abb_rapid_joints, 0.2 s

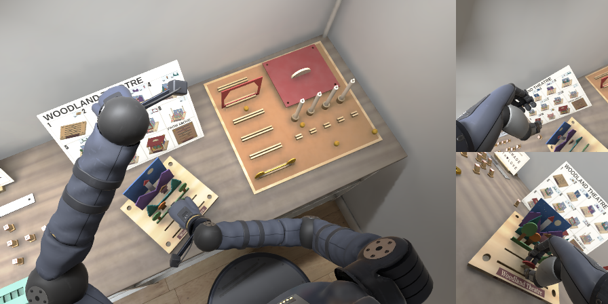R joints 21 2 -55 106 -11 -87 43, 454 62 48, 8 -1 -100, 98 21 7, 12, tips 15 33 125, 23 60 126, 6 60 125, -10 40 66, -21 39 59. L joints 98 13 -62 79 58 -103 55, 610 25 446, 0 0 -100, -100 0 0, 30, tips 15 -24 124, 21 -69 126, 4 -69 125, -12 -70 122, -27 -72 109. Torso joints 786. Base. Camera 249 27 1083, 28 -19 -94, -56 -83 0
T_ROB_R: MoveAbsJ [20.5,2.3,-54.9,106.2,-11.1,-87.0,42.7], vmax, fine, tool0;
T_ROB_R: g_MoveTo 12.0;
T_ROB_R: Set_thumb [15.2,33.1,124.7];
T_ROB_R: Set_index [23.5,60.3,125.7];
T_ROB_R: Set_middle [6.1,59.9,125.2];
T_ROB_R: Set_ring [-9.7,40.3,65.8];
T_ROB_R: Set_little [-21.2,39.4,59.2];
T_ROB_L: MoveAbsJ [98.3,12.9,-62.2,79.0,57.9,-102.8,55.5], vmax, fine, tool0;
T_ROB_L: g_MoveTo 29.7;
T_ROB_L: Set_thumb [15.1,-24.4,124.4];
T_ROB_L: Set_index [21.0,-68.8,125.6];
T_ROB_L: Set_middle [4.1,-69.2,125.4];
T_ROB_L: Set_ring [-12.4,-70.2,121.7];
T_ROB_L: Set_little [-27.4,-72.3,109.3];
Set_torso [786.3];
Set_base [0.0,0.0,0.0];

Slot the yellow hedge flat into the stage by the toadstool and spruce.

T_ROB_R: MoveAbsJ [20.7,2.2,-54.8,106.3,-11.0,-87.3,42.6], vmax, fine, tool0;
T_ROB_R: g_MoveTo 12.7;
T_ROB_R: Set_thumb [15.3,32.8,124.7];
T_ROB_R: Set_index [23.5,61.1,125.7];
T_ROB_R: Set_middle [6.2,60.0,125.9];
T_ROB_R: Set_ring [-9.7,40.4,65.4];
T_ROB_R: Set_little [-20.7,39.4,59.0];
T_ROB_L: g_MoveTo 29.2;
T_ROB_L: Set_thumb [15.2,-24.4,124.5];
T_ROB_L: Set_index [20.9,-69.0,125.6];
T_ROB_L: Set_middle [4.1,-69.1,125.4];
T_ROB_L: Set_ring [-12.5,-70.1,121.7];
T_ROB_L: Set_little [-27.3,-72.1,109.3];
